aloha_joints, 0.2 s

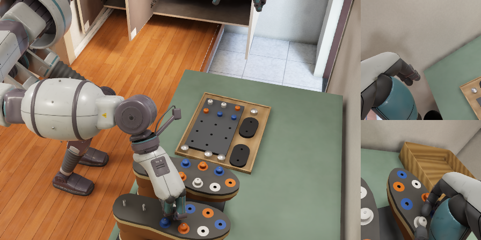R joints -7 100 47 89 66 -72 60, 732 -736 168, 1 0 -100, 65 -76 0, 12, tips 24 34 133, 26 79 135, 9 55 78. L joints 142 27 -75 101 71 -97 70, 760 -24 346, 0 0 -100, -100 0 0, 119, tips 22 14 152, 30 -130 154, 6 -130 154. Torso joints 271. Base. Camera 922 -1332 1052, -19 70 -69, 97 26 0
[2.470, 0.471, -1.316, 1.754, 1.247, -1.701, 1.219, 1.00, 0.022, 0.014, 0.152, 0.030, -0.130, 0.154, 0.006, -0.130, 0.154, -0.126, 1.752, 0.822, 1.553, 1.151, -1.261, 1.055, 0.10, 0.024, 0.034, 0.133, 0.026, 0.079, 0.135, 0.009, 0.055, 0.078, 0.271, 0.000, 0.000, 0.000]

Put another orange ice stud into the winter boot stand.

[2.470, 0.471, -1.316, 1.755, 1.247, -1.701, 1.219, 1.00, 0.022, 0.014, 0.152, 0.030, -0.130, 0.154, 0.006, -0.130, 0.154, -0.103, 1.758, 0.830, 1.561, 1.158, -1.293, 1.052, 0.08, 0.024, 0.037, 0.133, 0.026, 0.080, 0.135, 0.009, 0.054, 0.087, 0.271, 0.000, 0.000, 0.000]
